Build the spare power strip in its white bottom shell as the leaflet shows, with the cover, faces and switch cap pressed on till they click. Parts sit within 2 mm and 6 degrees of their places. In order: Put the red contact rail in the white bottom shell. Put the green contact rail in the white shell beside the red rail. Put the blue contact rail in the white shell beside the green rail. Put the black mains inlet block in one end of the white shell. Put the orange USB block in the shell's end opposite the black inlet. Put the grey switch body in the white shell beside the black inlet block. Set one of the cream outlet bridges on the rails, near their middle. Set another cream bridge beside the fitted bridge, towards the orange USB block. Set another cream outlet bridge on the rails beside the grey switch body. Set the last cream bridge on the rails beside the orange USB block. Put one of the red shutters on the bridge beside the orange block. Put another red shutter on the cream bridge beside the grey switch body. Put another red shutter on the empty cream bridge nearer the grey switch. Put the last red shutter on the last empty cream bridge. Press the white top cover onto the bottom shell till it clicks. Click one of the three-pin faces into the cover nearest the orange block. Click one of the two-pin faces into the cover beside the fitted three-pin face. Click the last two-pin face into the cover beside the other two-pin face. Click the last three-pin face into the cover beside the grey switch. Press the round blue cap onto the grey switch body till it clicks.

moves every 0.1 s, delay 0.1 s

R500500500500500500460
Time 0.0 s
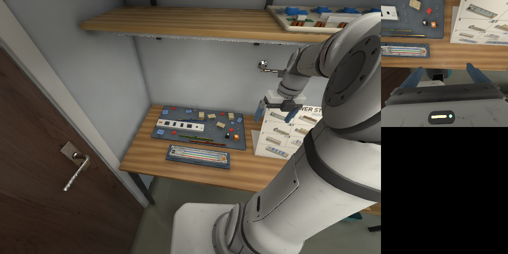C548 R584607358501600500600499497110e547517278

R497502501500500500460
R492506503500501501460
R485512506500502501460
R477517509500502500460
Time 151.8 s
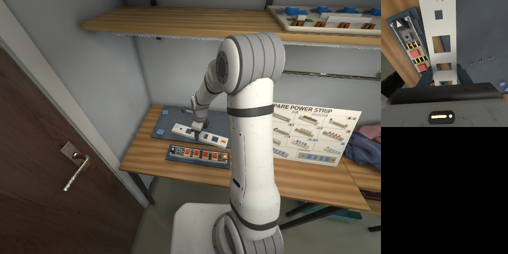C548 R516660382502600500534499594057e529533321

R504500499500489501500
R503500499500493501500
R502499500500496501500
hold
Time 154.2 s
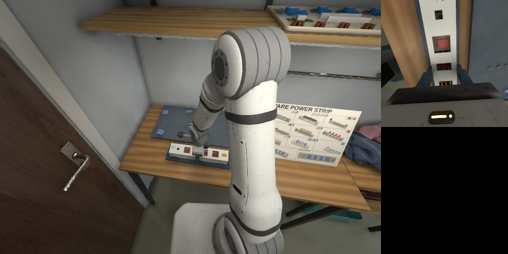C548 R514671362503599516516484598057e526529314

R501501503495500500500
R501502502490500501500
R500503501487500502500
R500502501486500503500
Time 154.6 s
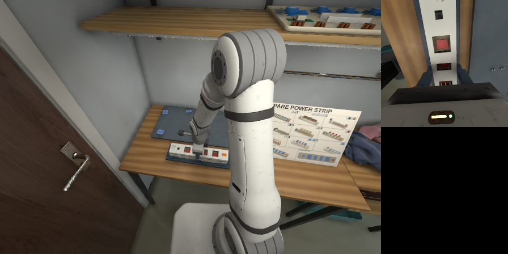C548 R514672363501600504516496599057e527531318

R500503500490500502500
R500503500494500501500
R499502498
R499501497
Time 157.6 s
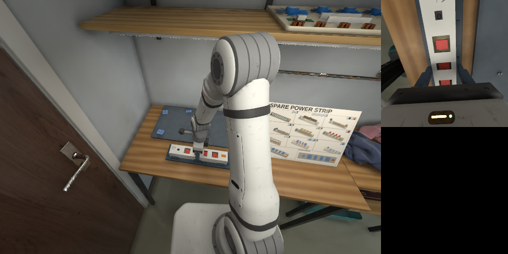C548 R514672362500600499516501599063e527532319

R476478518500502500500
R464487527500503500500
R456495533500503500484
R453499535500504500500
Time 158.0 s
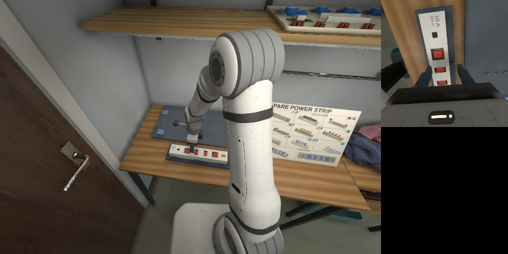C548 R505664369500600500518500598063e524531317

R453500535500504500500
R453500535500504500500
R453500535500503501500
R453500535500503501500
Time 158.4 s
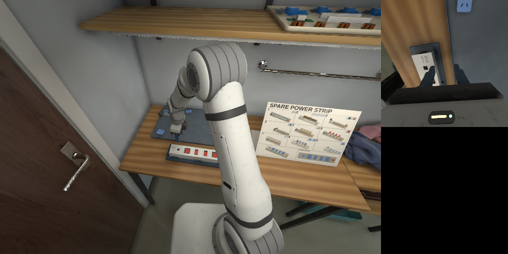C548 R485663383501600500524500597047e514539324

R453501535500504500500
R453501535501504500500
R457506532501503501500
R465513526501502501500
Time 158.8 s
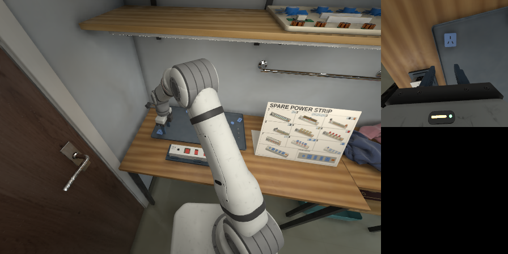C548 R464664399501600500529500596047e502554335

R476518518500502500500
R488519509
R496514503
R500507501501500501500
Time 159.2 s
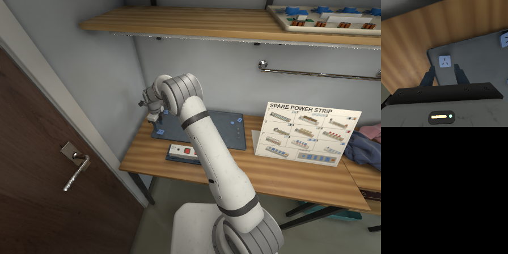C548 R455670406501600499531500595047e497563339

hold
hold
hold
R501506499
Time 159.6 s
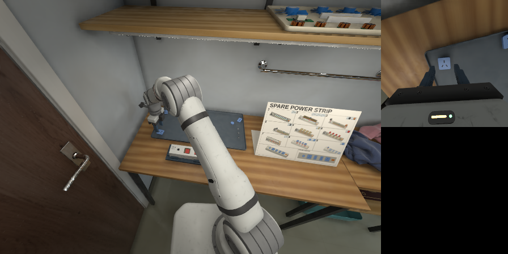C548 R455672406500600500531500595047e497563339

R501513499
R501519499
R500520500
R500516500
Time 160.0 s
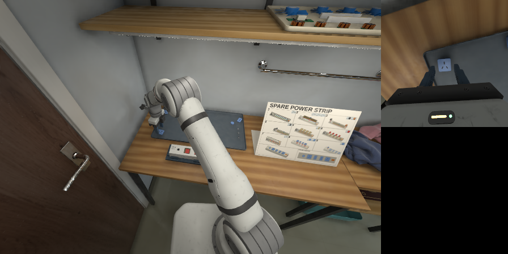C548 R455676406500600500531500595047e496565340

R500510500
hold
hold
hold
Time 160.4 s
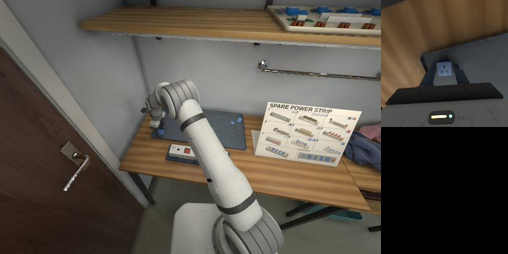C548 R455681406500600500531500595047e495568342

R500500500500500500460
R500500500500500500460
R500500500500500500460
R500500500500500500462
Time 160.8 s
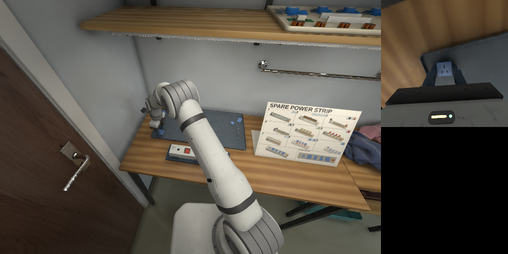C548 R455681406500600500531500595036e495568342

hold
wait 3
R500492500
R499483500
R500472499
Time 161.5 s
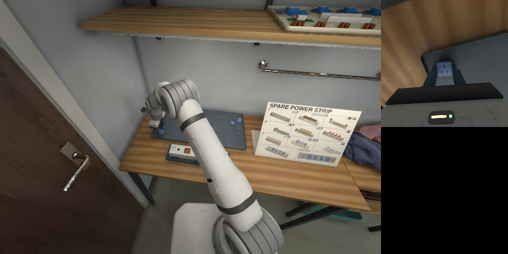C548 R455679406500600500531500595035e496568341

R502466498500501500500
R510465494500505500500
R519471489500510500500
R528481483499514500500
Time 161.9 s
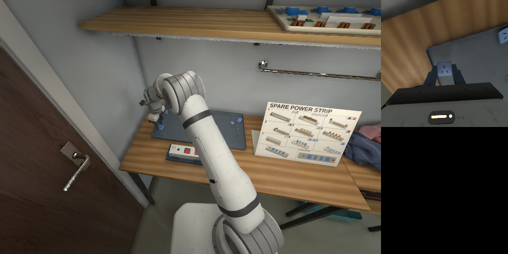C548 R458666404500600501536499593035e499560338

R533490480499517500500
R537496479500518500500
R538499478500519500500
R538500478500519499500
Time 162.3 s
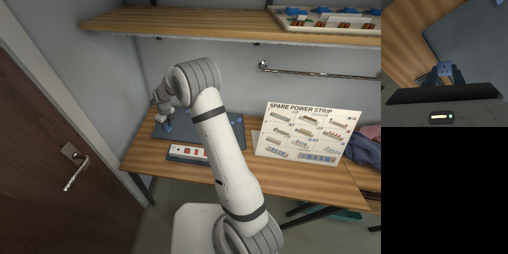C548 R472662396500600501557500582035e506548332

R538500478499519499500
R538500478499519500500
R538499477500519500500
R538499477500519500500
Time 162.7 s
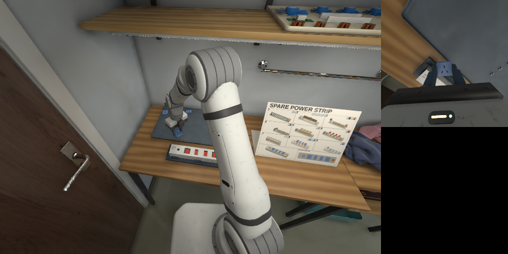C548 R489663386500600500580500561035e517539325

R537499478500518499500
R538500478500519499500
R538500478500519500500
R538500477499519500500
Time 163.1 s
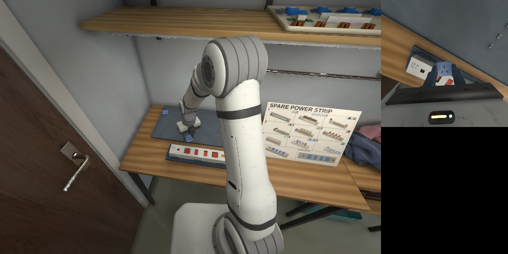C548 R503663378500600501592500540035e523534321

R538500477499518500500
R537500478500518499500
R538499478500519499500
R537499478500519500500
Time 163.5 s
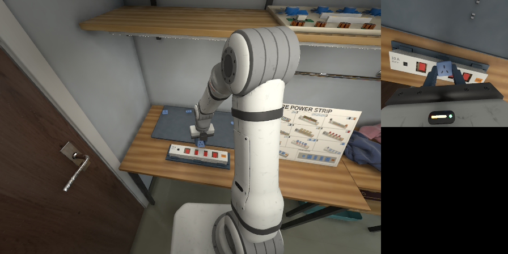C548 R519663369500600500599500515035e530529316

R536500479500518500500
R532503481500516499500
R526507485499513499500
R516511490499508500500
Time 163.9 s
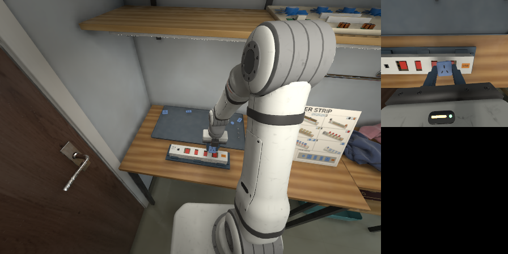C548 R534664360500600500599500488035e538526311

R508512495500504500500
R503508498
hold
hold
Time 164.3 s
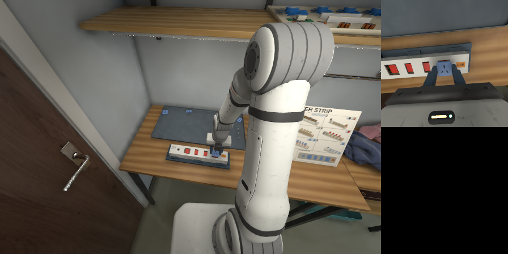C548 R536667359500600500599500484035e539527313

hold
R499502500
R499504500
R499506500
R500506500
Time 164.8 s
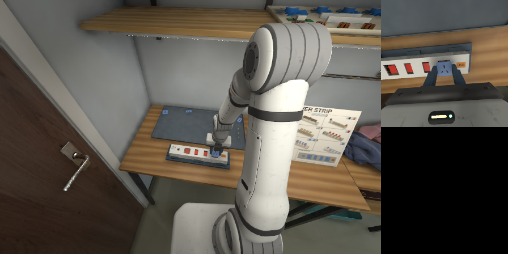C548 R536668359500600500599500484035e539528314

R500505500
R500504500
R500503500
hold
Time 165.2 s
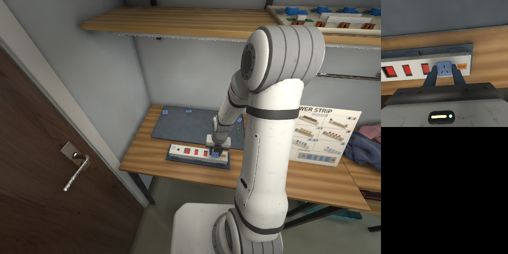C548 R536670359500600500599500484035e539529316

hold
R500505500
R500508500
R500510500
R500512500
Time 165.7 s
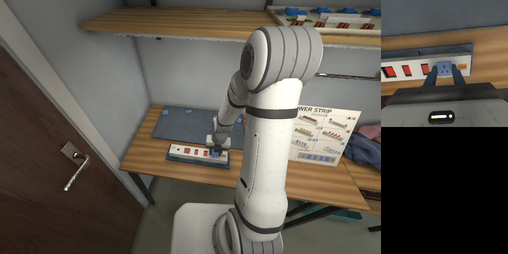C548 R536671359500600500599500484035e539529317

hold
R500511500
R500506500
R500501500
